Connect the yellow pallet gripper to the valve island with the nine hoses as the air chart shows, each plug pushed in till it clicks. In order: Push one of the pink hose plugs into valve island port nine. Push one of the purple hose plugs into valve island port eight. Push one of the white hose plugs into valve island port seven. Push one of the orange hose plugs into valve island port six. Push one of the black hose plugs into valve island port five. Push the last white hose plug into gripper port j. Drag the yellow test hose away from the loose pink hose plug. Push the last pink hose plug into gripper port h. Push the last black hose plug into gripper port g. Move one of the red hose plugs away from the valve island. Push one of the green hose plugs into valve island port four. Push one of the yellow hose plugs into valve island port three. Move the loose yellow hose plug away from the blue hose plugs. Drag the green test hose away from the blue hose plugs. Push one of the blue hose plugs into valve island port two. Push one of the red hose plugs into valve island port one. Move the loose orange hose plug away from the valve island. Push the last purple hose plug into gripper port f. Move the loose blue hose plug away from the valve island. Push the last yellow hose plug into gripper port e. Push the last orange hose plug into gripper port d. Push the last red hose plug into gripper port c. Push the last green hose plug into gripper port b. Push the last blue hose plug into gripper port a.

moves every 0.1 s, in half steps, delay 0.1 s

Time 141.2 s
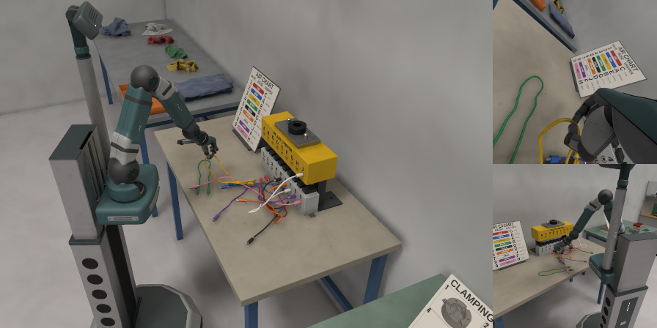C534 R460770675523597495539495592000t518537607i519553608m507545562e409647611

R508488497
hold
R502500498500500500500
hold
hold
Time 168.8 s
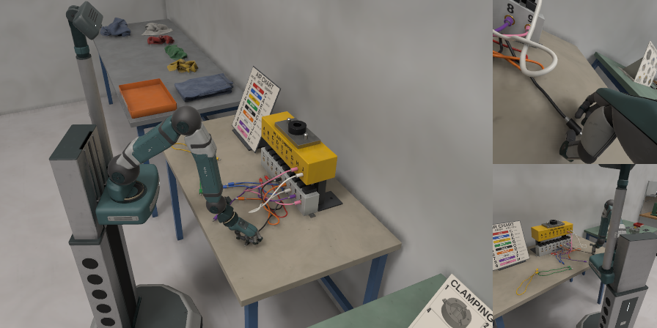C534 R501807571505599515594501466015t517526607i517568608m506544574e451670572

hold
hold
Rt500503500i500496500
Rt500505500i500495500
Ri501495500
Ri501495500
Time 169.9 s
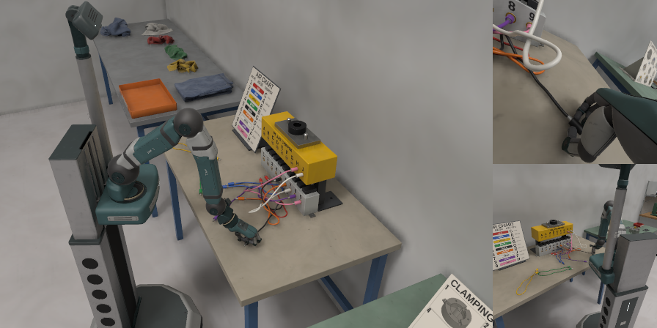C534 R501807571505599515594500466005t517532606i518561608m506544574e451670572

Rt501505497i501491496m500500497
Rt501507496i502491495
R500500500494490501500t501503499i501496498m500500497
R500500500484478504500t500501500i500498500m500500497
R502498500477466506500t500500501i500499501m500500497
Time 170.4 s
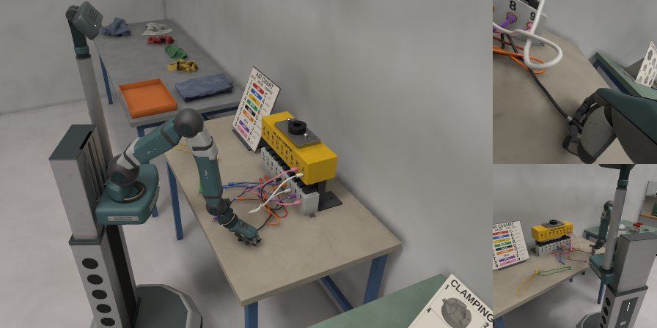C534 R500808571505599513595500468002t518533605i519558607m506544571e451670572

R502498502470456505500i500498500m500500497
R500500502466452503500
R500502502464450502500
R500502502463450498500t500500499i500498499m500500501
R499502504463452494500i500499500m500500502
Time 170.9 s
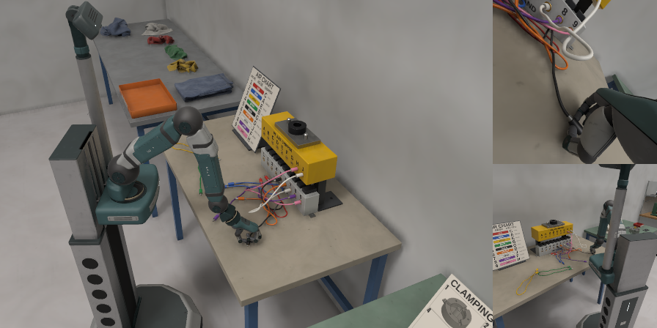C534 R501807570502599486600499507003t518533607i518559608m506544567e451669574

R499502504462454490500
R498502502461454486500t499500500m500500502
R498504502461458482500m500500502
R498504502460460478500m500500502
R498504502464468479500m500500502
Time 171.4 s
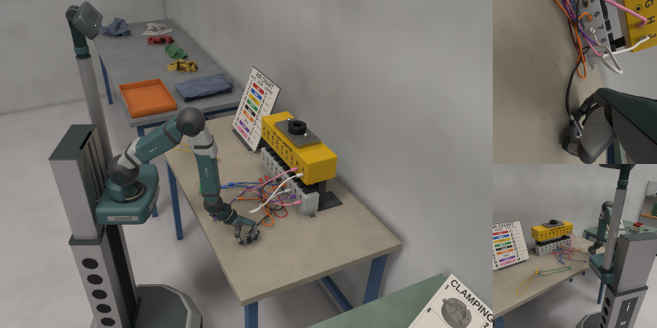C534 R502806570524587457588499547004t518532606i518559608m506543570e453671576

R498504500473476482500
R498504500484488488500
Rm500500501
hold
Rt500499500
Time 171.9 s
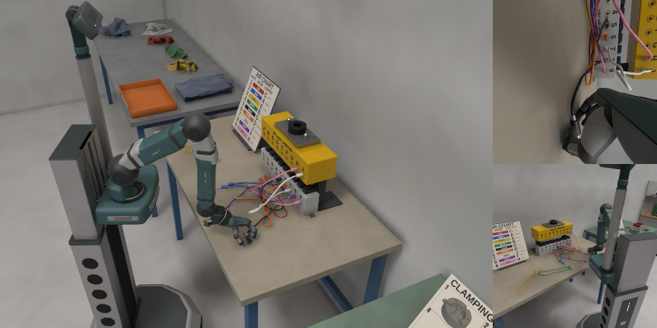C534 R502806570543573447578500563004t517532606i518559608m506543572e457677577

Rt500501500
Rt501507497i502493497
Rt502515493i503486492m500501498
Rt502521488i504480487m500500497
R498502498m500500497
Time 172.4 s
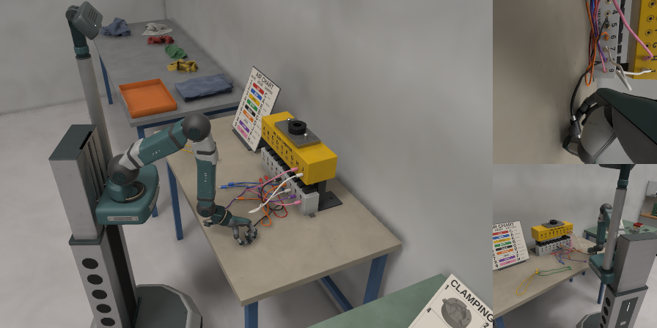C534 R502806570543573447578500563002t517534606i519557607m506544571e457677577

R500482498500500500500t503521488m500500497
R500458500m500500497
R500444500t503517490i503484490m500500497
R498444500t502513493i502487493m500500497
R500462500t502509496i502490496m500500497
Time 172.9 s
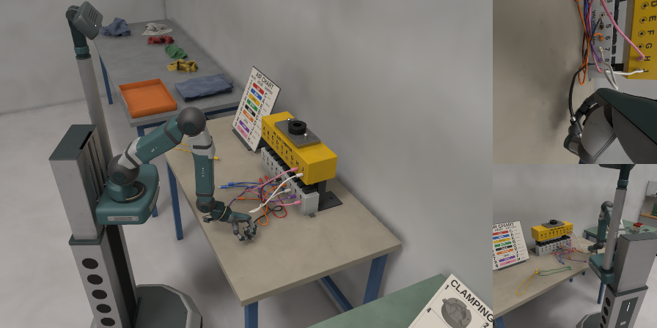C534 R502797569543573447578500563001t517535606i519557607m506543566e450667578

R500484500t502508496i501491496m500500497
Rm500501498
hold
hold
hold
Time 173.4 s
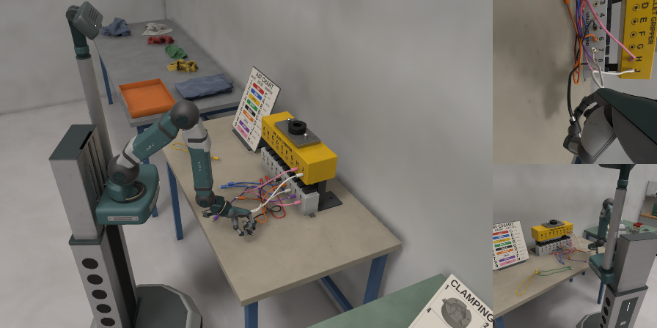C534 R502794569543573447578500563002t517534606i521558608m506544563e448665578

hold
hold
R476496492497498505500
R452492491491496509500
R440490517487484518500
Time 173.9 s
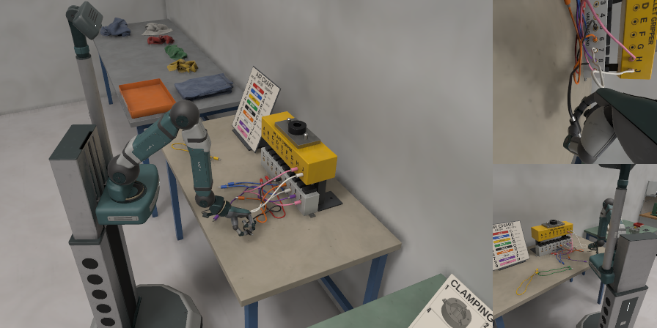C534 R499793569542573445577503563002t518534606i521558608m506544563e446663577

R446492553482468529500
R451494589481456535500t502510495i500489494m500501500
R452496611481450535500t502512494i500487493
R444498620481446535500t503514492i502486491
R440496619481444533500t503516491i501484490
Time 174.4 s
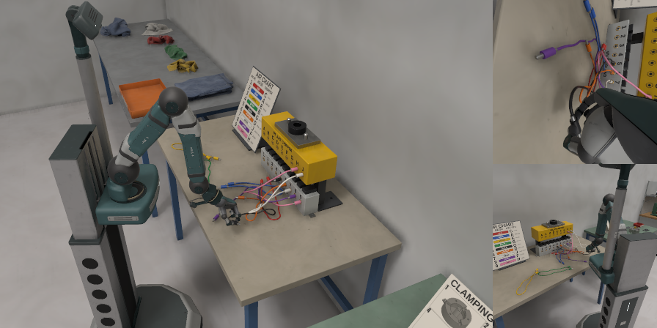C534 R485792587541575448547532582002t518534606i523557608m506545562e435654589

R445482618480442527500t504518489i500483488
R465464615481442519500t503521488i504482488
R507442596486450504500
R548424575491462491500t502520488
R574416557496472484500
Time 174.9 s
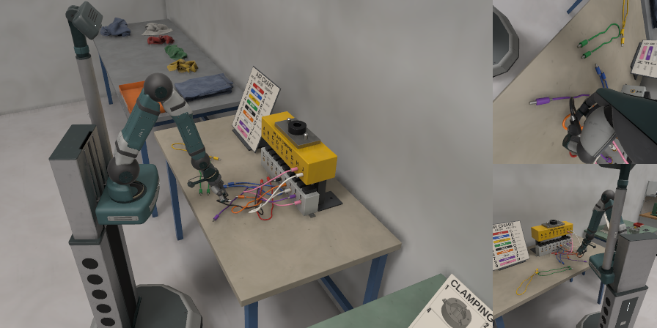C534 R480782614554573458499550586002t519535606i519557607m506545562e420647597

R584414546497478482500
R591418540496480484500
R599426537492482489500
R608434534489482496500
R614440531486484500500
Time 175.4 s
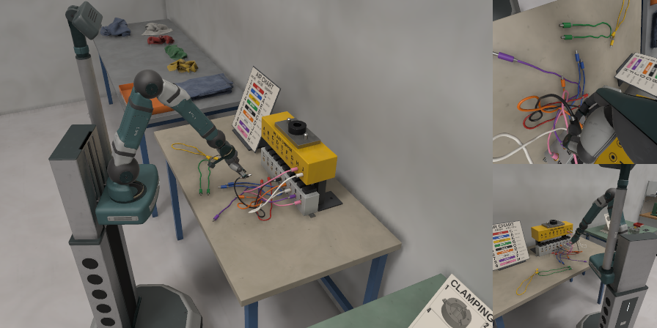C534 R501763624569564465490555583002t519534606i519557607m506545562e417646596

R616446529486484502500
R613454527486484504500
R601482525488486504500
R583514524492490503500
R555536518
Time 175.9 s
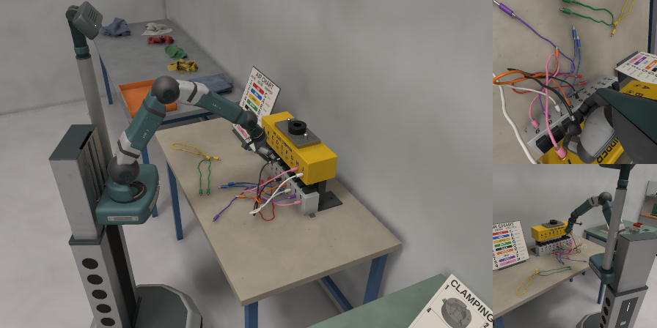C534 R533751633572562468476565572002t519535606i519557607m506545562e435657602

R532542511500498498500
R513528504
Rt502516490i503484490
Rt501512493i502488493m500500499
Rt501509496i502491496
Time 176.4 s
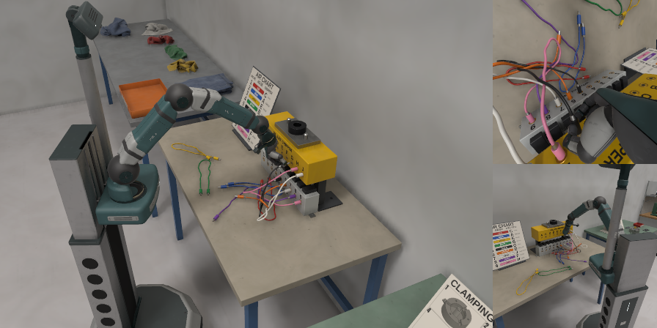C534 R539758635572561468475566571002t519534606i519557607m506545562e440661604

R500500502i500491495
hold
hold
hold
R507500503498498502500
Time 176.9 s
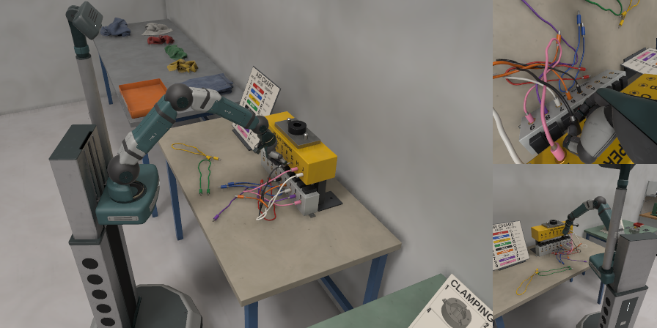C534 R539758635572561469475566571003t518534606i518557608m506545562e440661604

R511500506497498507500
R513502508497498505500
R513502506
R511500504
R509496503
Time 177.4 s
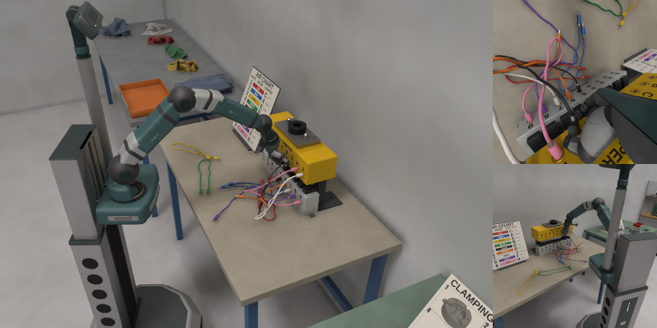C534 R542758636571563468473566570003t518534606i518557608m506545562e442664605

R510496502t501512494i502489494m500500501
R513496504t501514493i503487493
Rt500516491i503485491
Rt500517491i503484490
Rt500519489i504482488
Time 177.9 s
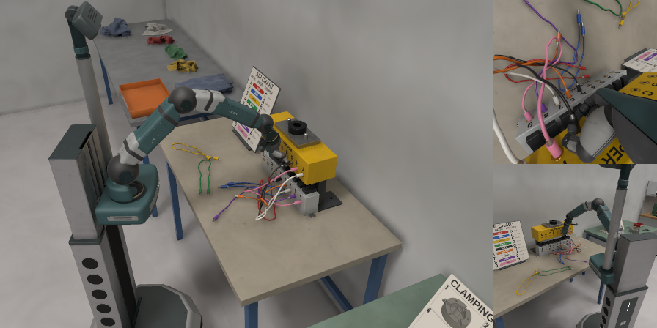C534 R543758637571563468472566570002t520534605i519557607m506545562e443665605

Rt500520488i503481487
Ri503481487
R502496500t500519489
R495496497
R491498495
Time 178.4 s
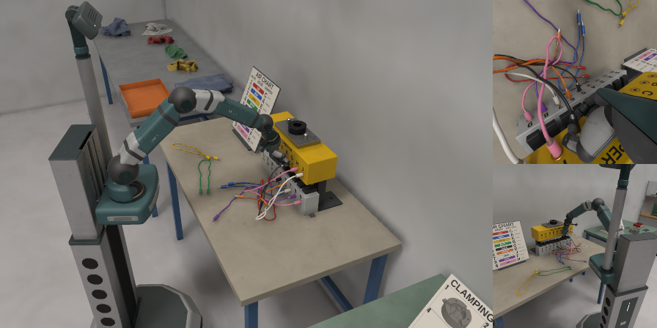C534 R542758637571562469473566570001t520535605i519557607m506545562e442664605

R489500494t500518490i503482489
R491500495t500514493i502485492m500500499
Rt500510495i502489494
Rt501508496i501490494
hold
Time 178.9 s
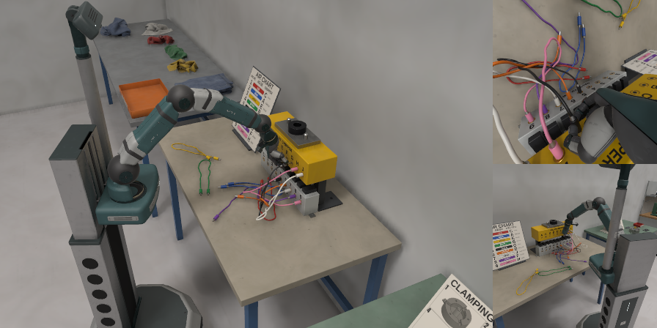C534 R541758636571562468473566570002t517535606i520558608m506545562e441663604

Ri500490494m500500501
hold
hold
R502502502504508499500
R507504503508512499500
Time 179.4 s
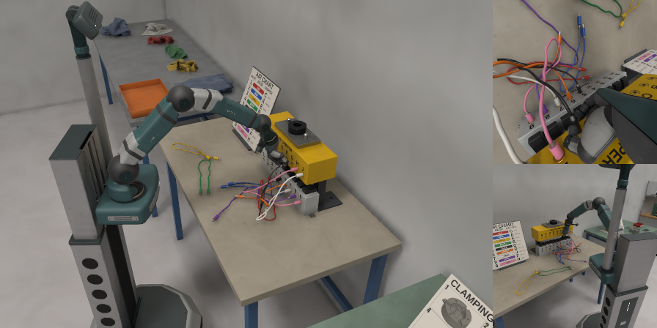C534 R541758636571563468473566570002t518534606i518558608m506545562e441663604

R509502505506510497500
R509500505
R509498505
R509498503
R511496504t501511495i503488493
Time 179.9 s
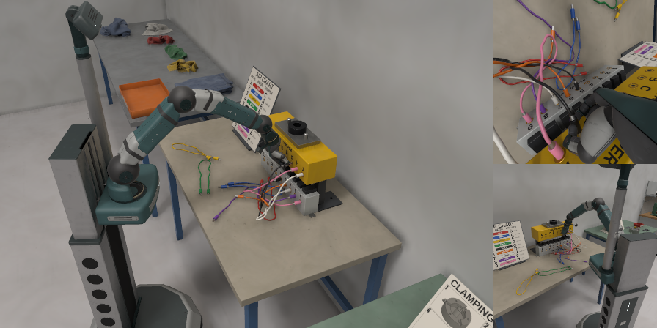C534 R542759637570563466478564574002t518534606i518558608m506545563e443664605

R513496504500500500500t501513494i503487492
Rt500515492i501485490
Rt500517491i499483489
Rt500518490i503481488
Rt501519489i504481487
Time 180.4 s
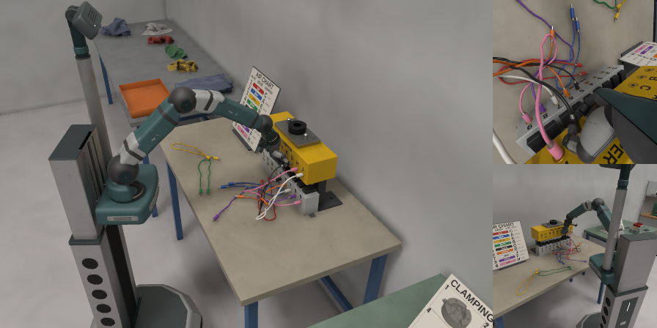C534 R543759637570563466478564574002t520535605i519557607m506545563e443665605

hold
Rt500519490
R504494499
R497494496
R493496495
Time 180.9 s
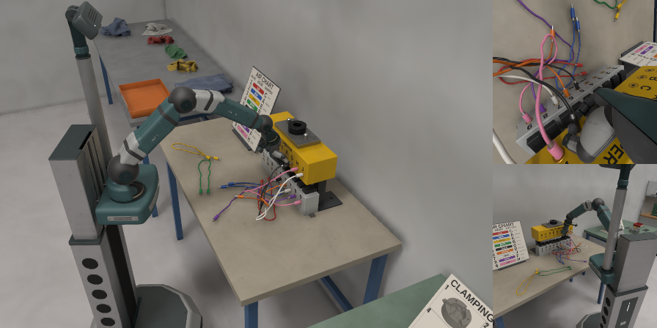C534 R543758637570563466478564574001t519535605i519558607m506545563e443665605

R491496493
R491500495t502517491i504482488
Rt501513494i503485491m500500499
Rt501509496i503489494m500500498
Rt501507497i502490495m500500499
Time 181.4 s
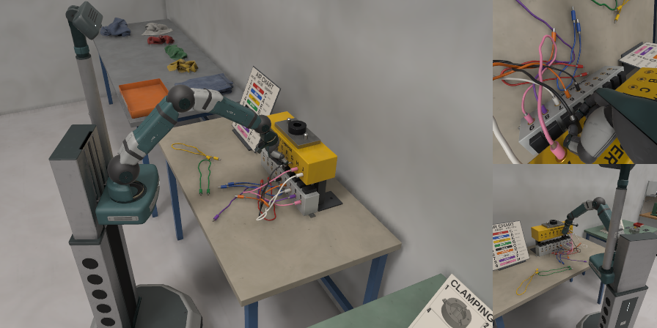C534 R541758636570563466478564574002t518535606i519558608m506545562e441663604

hold
Rm500500501
hold
hold
hold
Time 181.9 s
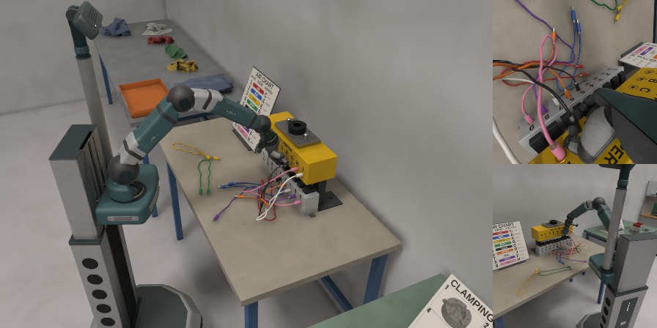C534 R541758636570563466478564574002t518534606i519558608m506545562e441663604

R500500502502502500500
R503500504502504500500
R507500505502504500500
R509500505
R509500505
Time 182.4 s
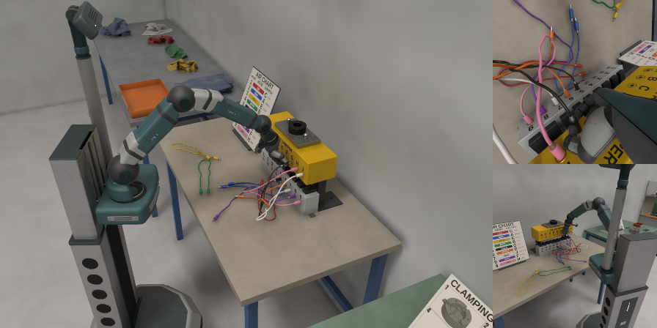C534 R542758636569563466480563575002t518534606i519558608m506545562e442664605

R507498503
R509498503t501510495i501489493
R509498503t502512494i502487492
Rt502514493i503485491
Rt503516491i504484489
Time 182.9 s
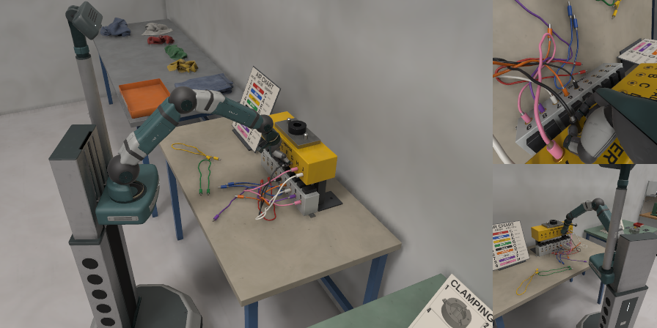C534 R544759637569564466480563575002t518534606i518558608m506545562e443665605

Rt503518490i504482487
Rt503519489i505480486
hold
hold
hold
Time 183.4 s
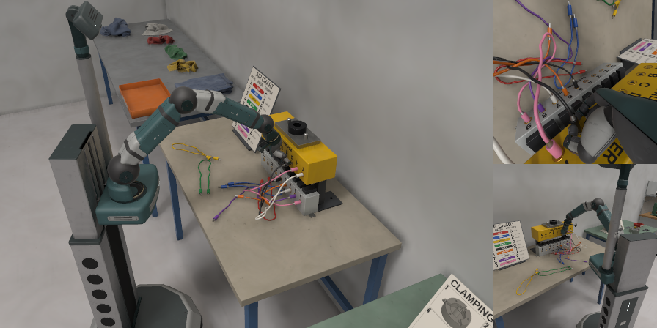C534 R544759637569564466480563575002t518535605i518558608m506545562e443665605

R510494500
R516492501
R521490505
R526490508
R526490510
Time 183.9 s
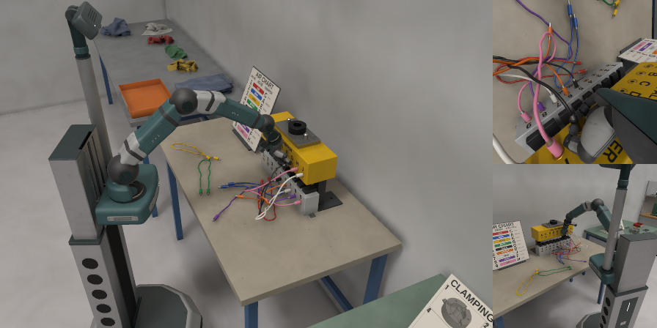C534 R545758637569564465479563575001t518535605i518558608m506545562e444666606

R526490510
R524490508
hold
R517492505
R510492502
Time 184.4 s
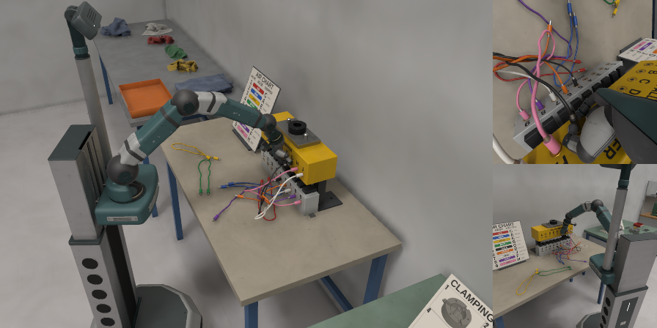C534 R546758638569564466478563574001t520535604i518558608m506545562e445668606

R508492501
R506494499
R504494499
hold
hold
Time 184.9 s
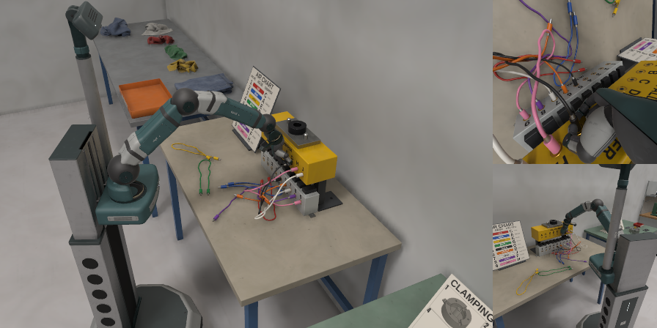C534 R546758638569563466479563575001t519535605i518558608m506545562e445667606

hold
hold
hold
hold
R500500500500500500500
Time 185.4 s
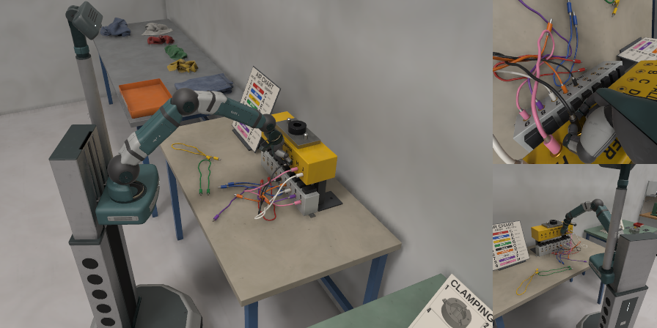C534 R546758638569564466479563575001t519535605i518558608m506545562e445667606

hold
hold
hold
R500500500500500500500
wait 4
R502498500t501511495i502488493
R504496499t500501500i500499500
R506494501502502498500t500498500i500502500
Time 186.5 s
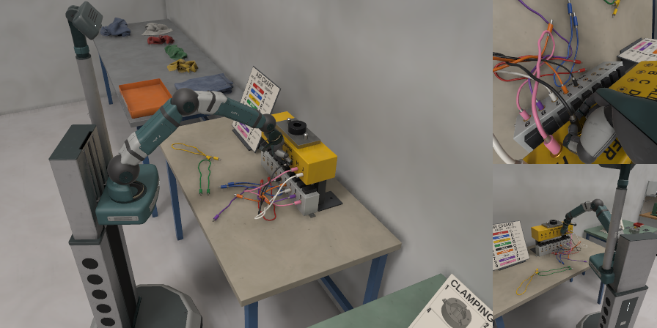C534 R546758638569564466479563574002t519535605i518558608m506545562e445667606

Rt500496501i500503499
Rt498491500i499509499m500500502
Rt498491500i499510499m500499505
Rt499495501i499507500m500499510
Rt500499501i500501500
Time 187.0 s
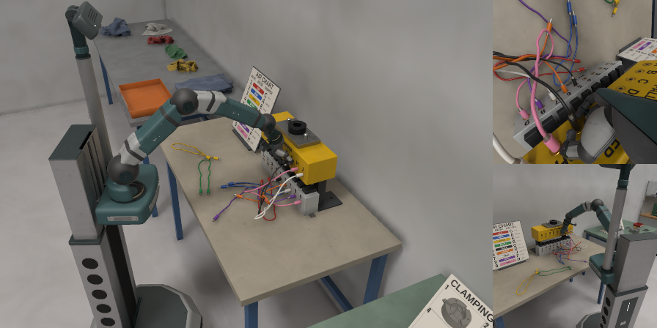C534 R546757638570563466480563575017t517525606i517569608m506543566e444667606

R498494502m501500508
R485482506500498500500t500501500m501501508
R464464506m500501509
R440450493502500502500m500501505
R432448492509514503500m500500498
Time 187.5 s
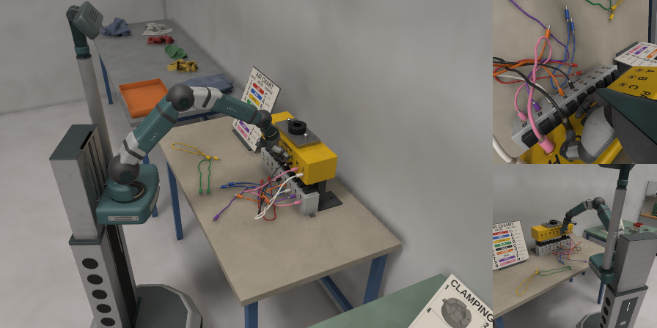C534 R539751639570563467479563575015t517526606i517568608m506544579e438660604

R436456508523538506500m500499498
R445464527538560510500m500500496
R451470536549576513500
R456482539553582514500
R460506543555582516500
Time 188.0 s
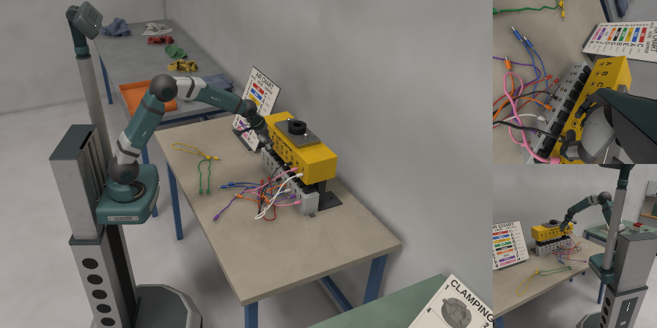C534 R523742644544581461522532592015t517526606i517568608m506544574e426651602

R471542545555580518500
R485582547553574518500
R495612545551568516500
R499628545549564517500
R498626541547558515500
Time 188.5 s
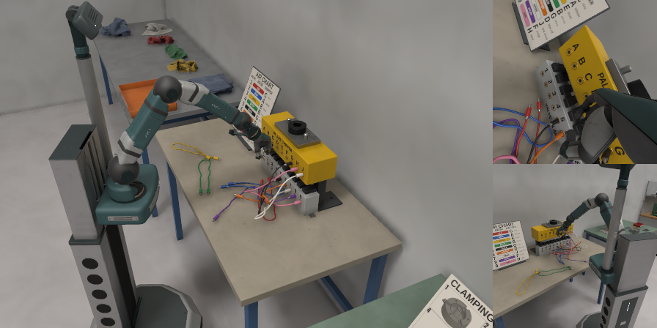C534 R518765657510599487575501566015t517526606i517568608m507544574e433658608

R498614537543550514500
R497594531536542511500
R499572522528532508500
R500546512517520505500
R499520504
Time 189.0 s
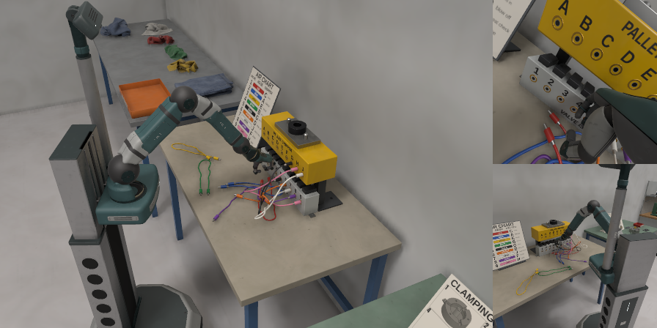C534 R518787665500599513593495537015t517526606i517568608m507544574e442669614

R498504500502502500500
hold
hold
R499516504509510503500
R498536510517520507500
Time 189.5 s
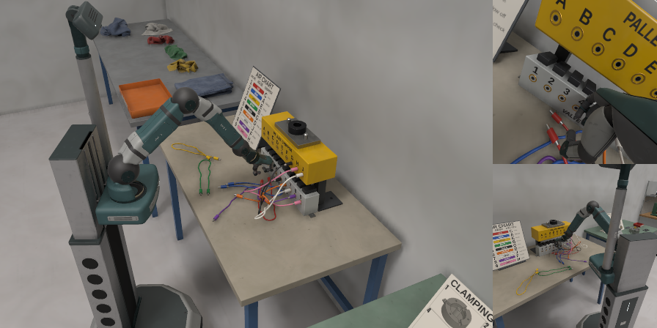C534 R518788665500599516594494534015t517526606i517568608m507544574e443670615

R496554515524528512500
R497562517528532514500
R494558513524528510500
R495544507517518505500
R498524502509508503500
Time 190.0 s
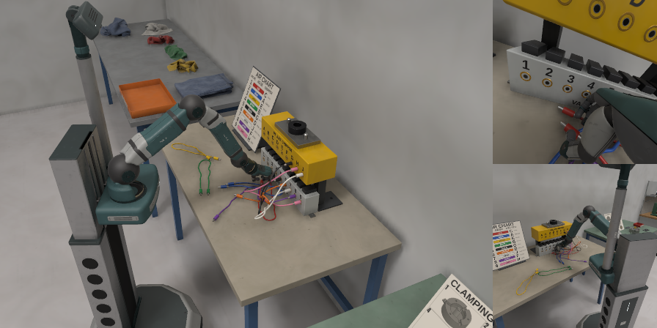C534 R516802670497593536600499510015t517526606i517568608m507544574e448680619

hold
R500500500
R500500500500500500500
R500502500
R500514500
R498522498
R498518498
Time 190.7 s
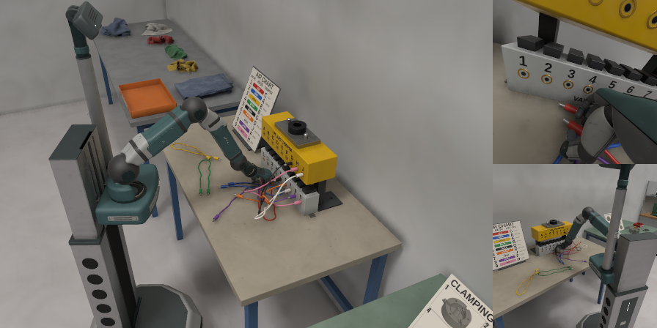C534 R516806670497592539600500507015t517526606i517568608m507544574e450684621

hold
hold
hold
hold
Rt499505500i500495500
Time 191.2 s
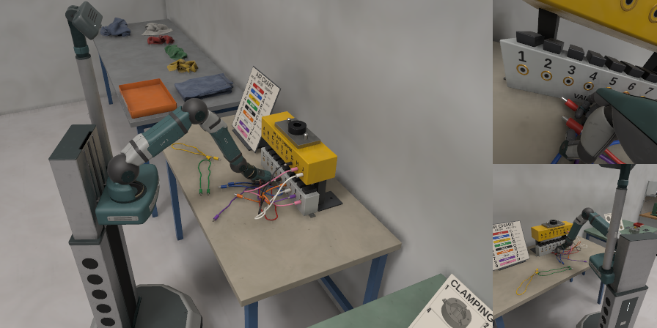C534 R516806670498592539600499507015t518526606i517568607m507544574e450684621

hold
hold
Ri501495500
Ri500496500
Rt499498500i500496500
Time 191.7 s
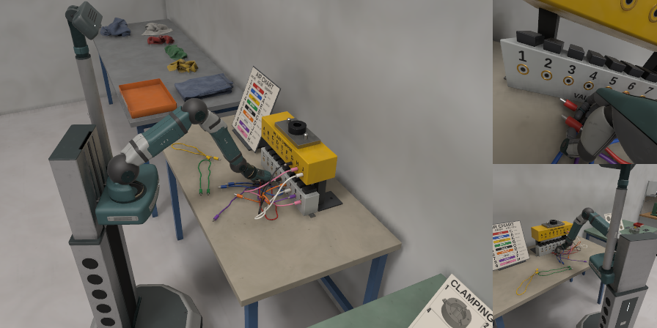C534 R516807669498592539600500507009t518529606i518563607m507544574e450684621

Ri500495500
hold
Ri501495500
Rt500499501i500499500
Rt501507498i502493496m500500499
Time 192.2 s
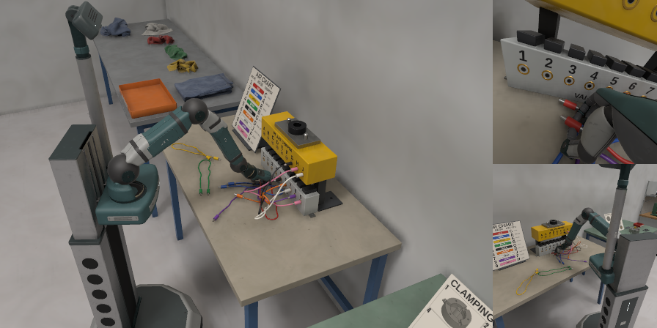C534 R516807670497592539600500507007t517528605i518557608m507544574e450684621

Rt502516494i503487491m500500497
Rt502522490i504481486
R502504500t502521490i504481487m500500497
R502498500m500500497
R502484500t501520489i504480487m500500497
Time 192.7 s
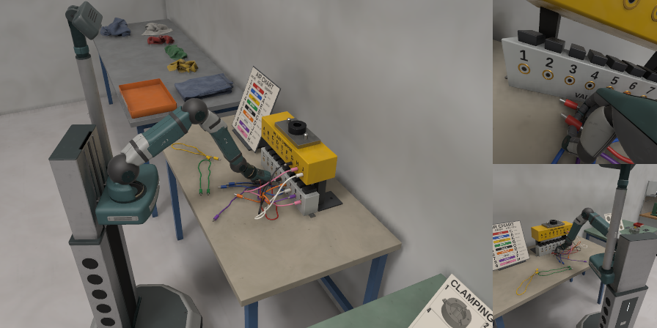C534 R516807670497592538600500507002t519533606i519555607m507545571e450684621

R502470500t502520488m500500497
R500462500t502520488m500500497
R500470498t502517490i504481488m500500497
R500486500t502512493i503484491m500500497
Rt501508496i502488494m500500497
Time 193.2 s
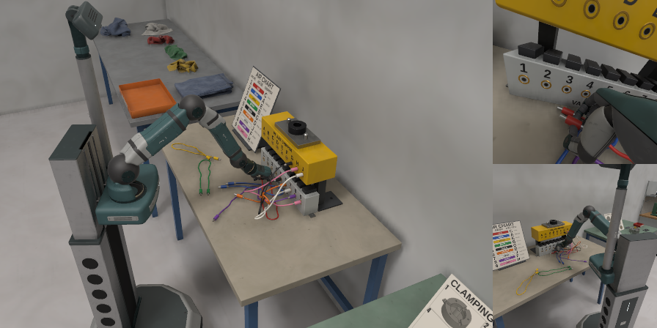C534 R516800670497592539600500507001t518534606i519556609m507545566e448679619

Rm500500497
hold
Ri502487492
hold
hold
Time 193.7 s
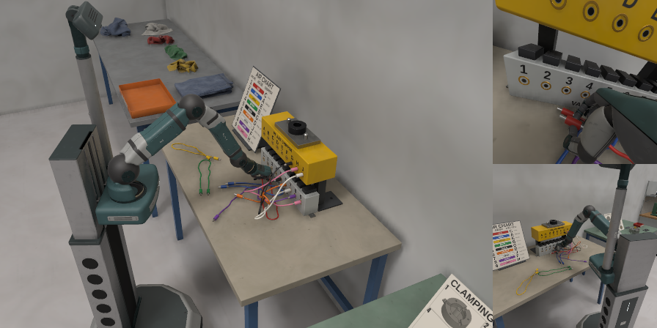C534 R516800670497592539600500507002t517534606i520556610m507545563e448679619

hold
hold
R485494521504498499500
R470490541506496501500
R460488555508496501500
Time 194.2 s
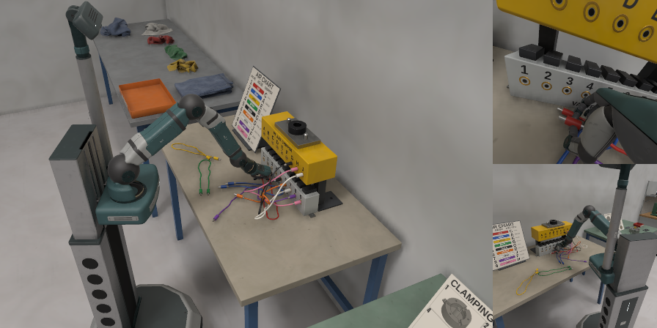C534 R514799673497592540600500508002t517534606i521556610m507545563e446678621

R457486561508494501500
R457486563508494501500
R454488566508492501500
R452490570508490499500
R451492574508490499500
